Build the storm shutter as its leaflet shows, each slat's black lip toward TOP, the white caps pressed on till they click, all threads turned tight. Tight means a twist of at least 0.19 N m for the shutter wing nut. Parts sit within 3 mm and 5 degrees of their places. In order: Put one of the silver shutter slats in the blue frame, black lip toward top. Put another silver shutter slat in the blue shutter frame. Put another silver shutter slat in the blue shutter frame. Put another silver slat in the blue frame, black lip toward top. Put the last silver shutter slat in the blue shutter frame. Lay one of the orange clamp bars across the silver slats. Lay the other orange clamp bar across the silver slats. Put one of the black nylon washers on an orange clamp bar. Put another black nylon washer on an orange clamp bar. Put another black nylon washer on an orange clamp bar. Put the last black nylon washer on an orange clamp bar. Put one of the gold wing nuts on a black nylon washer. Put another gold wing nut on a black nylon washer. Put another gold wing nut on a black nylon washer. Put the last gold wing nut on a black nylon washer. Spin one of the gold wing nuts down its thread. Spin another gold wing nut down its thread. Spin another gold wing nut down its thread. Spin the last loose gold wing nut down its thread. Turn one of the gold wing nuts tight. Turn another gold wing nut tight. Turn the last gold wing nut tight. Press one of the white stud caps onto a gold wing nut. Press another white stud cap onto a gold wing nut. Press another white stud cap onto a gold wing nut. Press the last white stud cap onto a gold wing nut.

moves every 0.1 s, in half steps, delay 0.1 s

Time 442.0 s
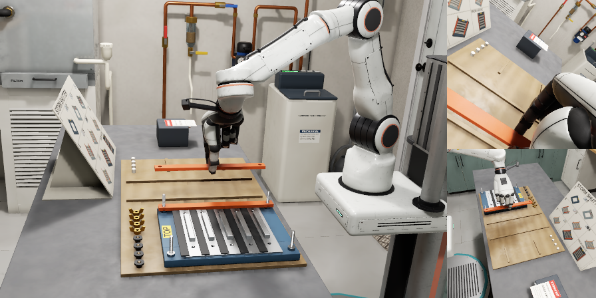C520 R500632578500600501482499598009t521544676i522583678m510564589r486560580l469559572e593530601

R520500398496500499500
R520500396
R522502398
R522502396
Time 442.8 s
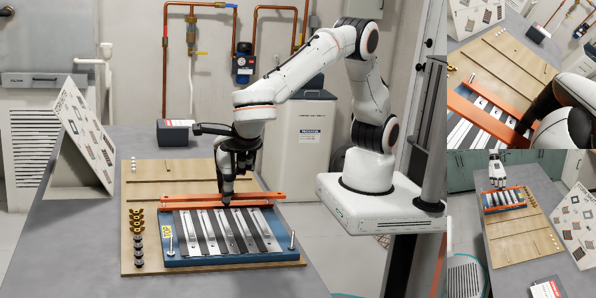C520 R510634530500600501483499598009t521544676i522583678m510564589r486560580l469559572e585543576

R520506400
R519508410
R516510426
R511510453
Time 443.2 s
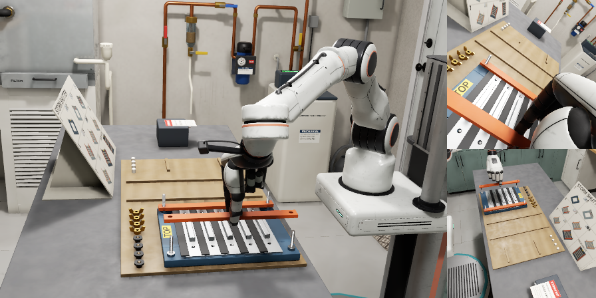C520 R514636510500600502484498599009t521544676i522583678m510564589r486560580l469559572e583555563

R503508476
R499504494
R500500500
hold
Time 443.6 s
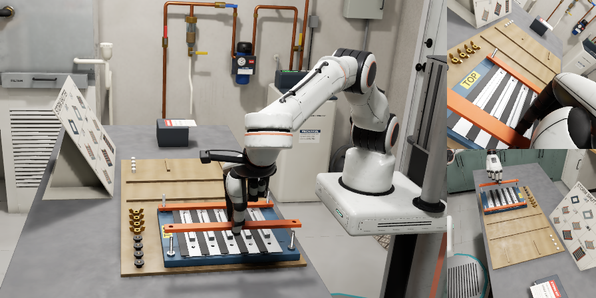C520 R515638506500600501483499599009t521544676i522583678m510564589r486560580l469559572e582558560

R502496502
R502496502498500500500
hold
R501498504
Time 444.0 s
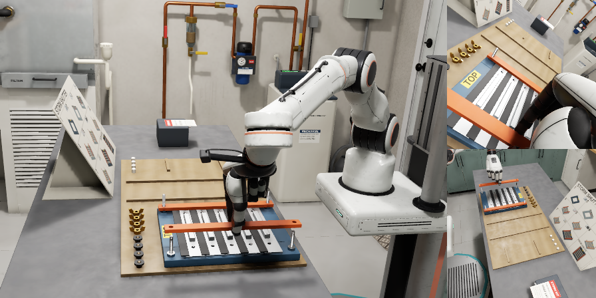C520 R515637506500600500483500599009t521544676i522583678m510564589r486560580l469559572e582557561

R501500504
R503504505
R503508505502500500500
R503510505
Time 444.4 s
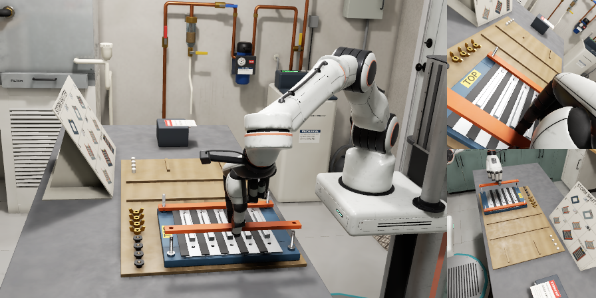C520 R515639507500600500484500599009t521544676i522583678m510564589r486560580l469559572e582557561

R501512504502500502500
R501512504
R504508503
R504506503
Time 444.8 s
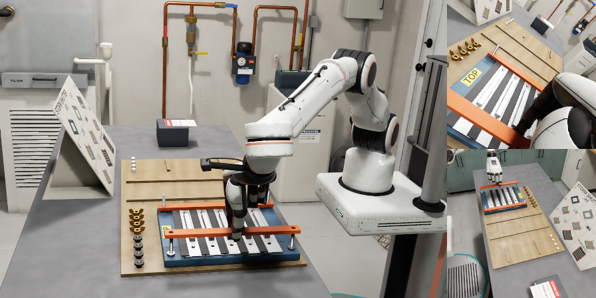C520 R515642507499600502484498599009t521544676i522583678m510564589r486560580l469559572e582558560

R502504502
hold
hold
hold
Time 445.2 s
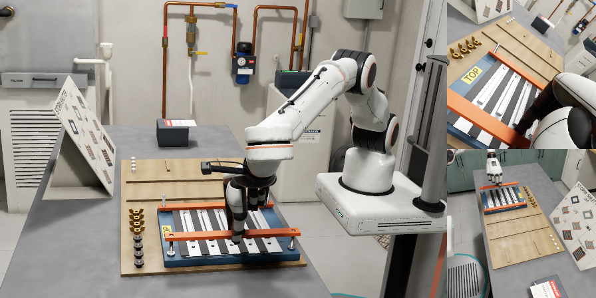C520 R515643507499600501483498599009t521544676i522583678m510564589r486560580l469559572e582558560

hold
hold
R501496504
hold
R501496504
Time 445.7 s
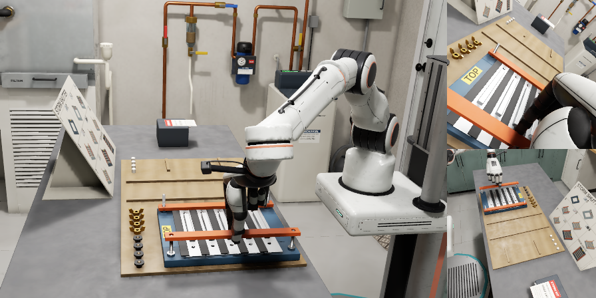C520 R515643507499600501483498599009t521544676i522583678m510564589r486560580l469559572e582558560

hold
hold
R502502502
R502508502
R502518502
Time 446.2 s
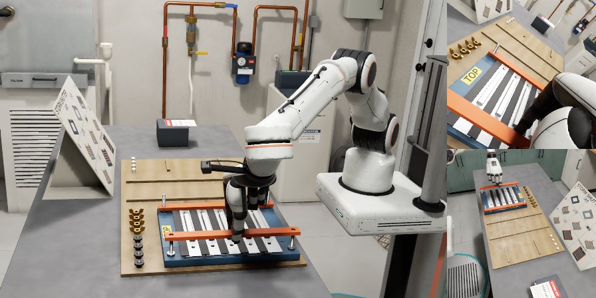C520 R515644507499600501484498599009t521544676i522583678m510564589r486560580l469559572e582558560

R502522502
R502524502
R502518502
R502512502
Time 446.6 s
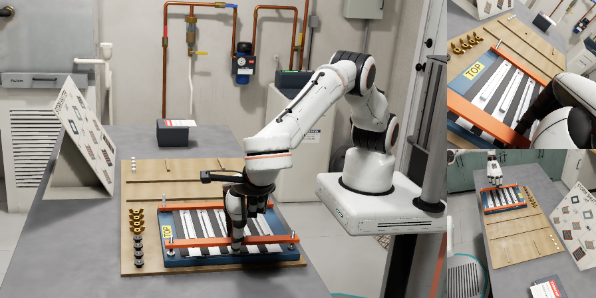C520 R515649507499600502483498599009t521544676i522583678m510564589r486560580l469559572e582560559

R502504502t503521494r500501500
R502500502
hold
hold
Rt502516496i502486496
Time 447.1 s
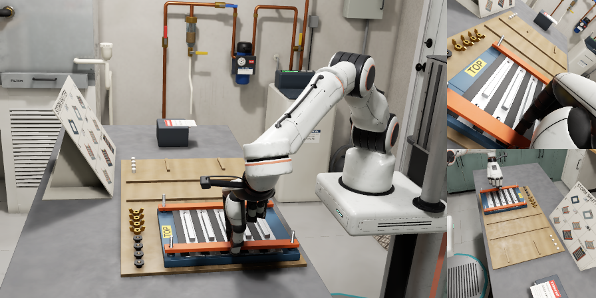C520 R515651507499600501484498599009t522544676i522583678m510564589r486561580l469559572e581560559

Rt501505499i501495499
Rt500499500i500501500
Rt500499500
Rt500499500i499503500
R501498504t500499500i499503500
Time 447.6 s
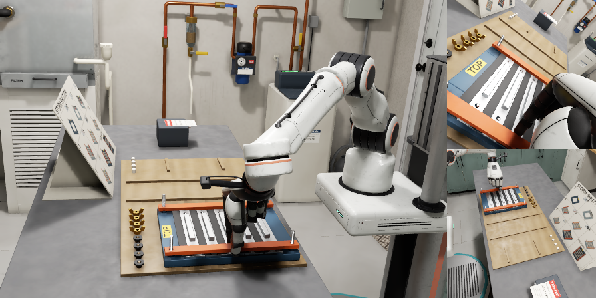C520 R515651507499600501484498599012t521541677i522584678m510564589r486561580l469559572e581560559

Rt500496499i499509500m500499502r500499502l500499502
Rt500495499i499513500m500496506r500500505
Ri498514501m499498510r500498505l501498507
Rt500501500m499499506r500495506l501498505
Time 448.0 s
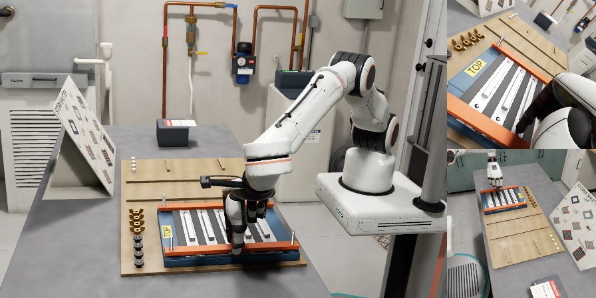C520 R515651507499600501484498599021t521536676i521596678m509561595r486560584l469557576e581560559

Ri500499500m500500503r500497506l501497505
R502488502m500500503r500498505l501498504
R502480502i500496500
R502476502m500500503r500500503l501500502
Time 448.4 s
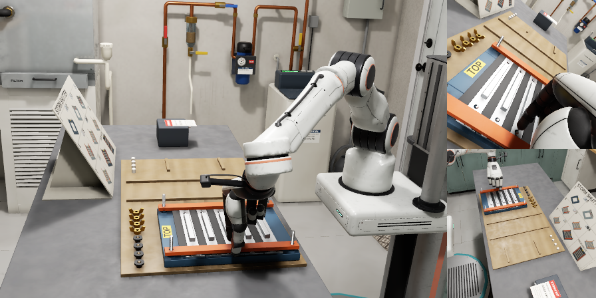C520 R515649507499600501483499599019t521538676i521596678m509561599r486556591l470554582e582559560

R502480502i500498500m500500503l500501502
R502488502m500500503r500501502
R502494502m500500503l500501502
Rm500501503
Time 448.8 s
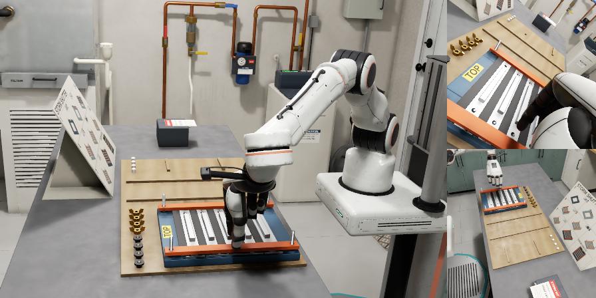C520 R515646507499600501484499599018t521538676i521595678m509561604r486557593l470556585e582558560

hold
Rm499501502
Rt500495502i499507502
Rt499479504i499522503
Rt500461502i499539501
Rt500457497i500539497
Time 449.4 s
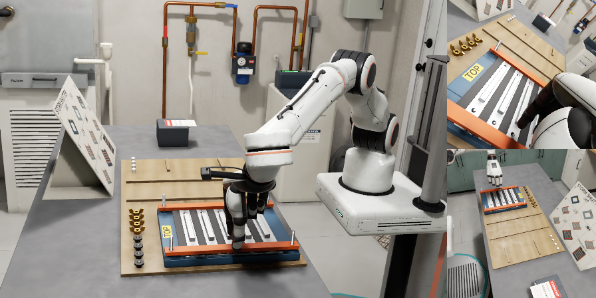C520 R515646507499600501484498599032t521530679i521605681m509562606r486557593l470556585e582558560

Rt501469495i501527495
Ri501514496
hold
hold
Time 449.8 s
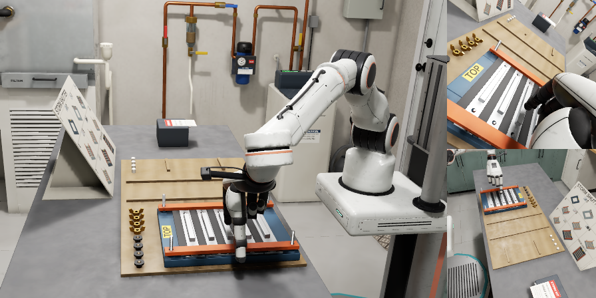C520 R515646507499600501484498599097t521486676i521646677m508562606r486557593l470556585e582558560

hold
hold
R496496501500496500500t500503501i500490502
R486492500500492500500t500508501i500484502
R474490496500486500500t500511501i500484501
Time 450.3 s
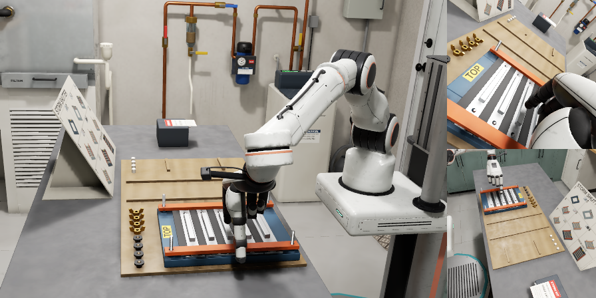C520 R514646507499600502481498598094t522486676i521642678m508562606r486557593l470556585e582559560

R464488495500480500500t500512500i500488500
R458488494500476500500t500511500i500488500
R456488496498474500500t500512500i500487500
R454492494498474502500t500512500i500488500
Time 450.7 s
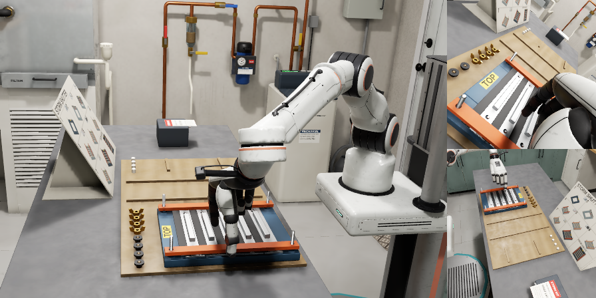C520 R507644506500600502469498595072t522501677i521625678m508562606r486557593l470556585e580560560

R452494493498474502500t500511500i500488491
R454496494500474502500t500511500i501488484
R452496493500472502500t500510497i502489481
R452498493498472502500t500509492i502490488
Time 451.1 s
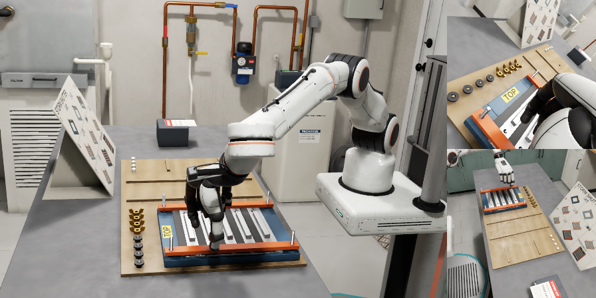C520 R495643504500600502448499585045t522517677i522604665m508562606r486557593l470556585e577561560

R452496493498474502500t501510483i502490495
R455496492498474502500t501509481i500497499
R455498492498474502500t501510487i500496500
R452500493498474502500t501511495
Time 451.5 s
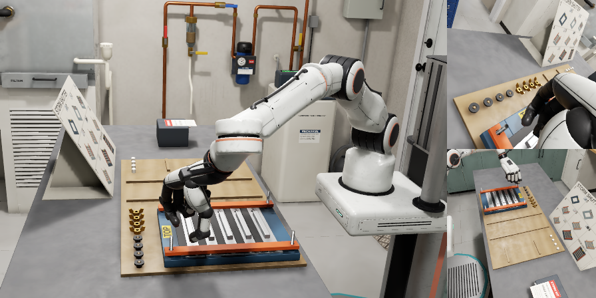C520 R486643502500600501433499575027t523530660i524595657m508562606r486557593l470556585e575562561

R452500493498474502500t499499503i500497499m500500499l500500499
R454502494498474502500t500500501i501494497m500500497r500501497l500500497
R456508494498474502500t500498499i500499500m500500501r499500500l501500500
R459518492496476501500t502506497m500500502
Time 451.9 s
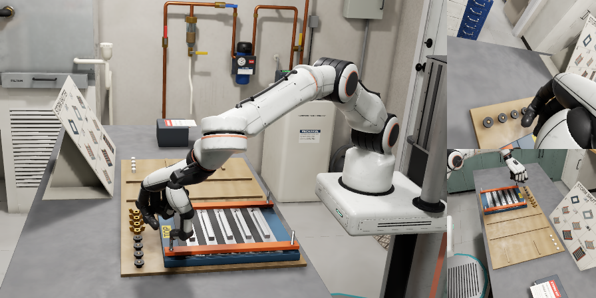C520 R474644500501600502418500558020t523535657i525591655m509561603r486557592l470556583e571565563

R462524495496478501500t500503498i500498500m500501501r500500501l500500501
R468526496498482502500t501503499i500501500m500501500r500500501l500500501
R476526497498486502500t500502499i500498499l501500500
R484524498498492502500t501502500i500501500m500500501l501500500
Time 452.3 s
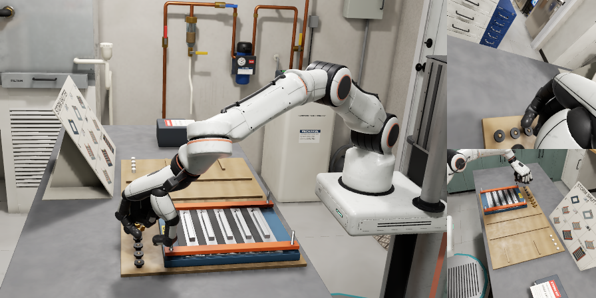C520 R467649499501600501411500546016t524539654i525591656m509562605r486557593l470556584e568568563

R494516501498496502500
R500506500
hold
hold
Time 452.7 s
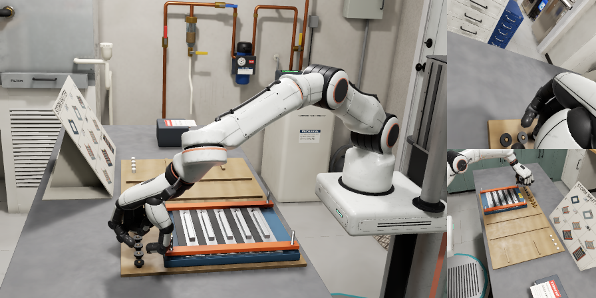C520 R464653498501600500409500542015t525541654i525592656m509562605r486557594l470556585e567569563

hold
R502504500
R500510498
R499520496
R497526495
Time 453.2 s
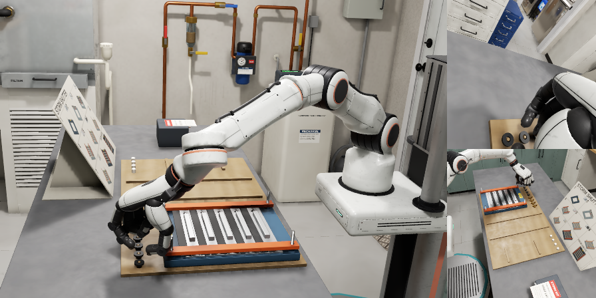C520 R464655497500600500409500542015t525541654i525592656m509562605r486557594l470556585e567571562

R498528498
R500522498
R502518500
R502514502
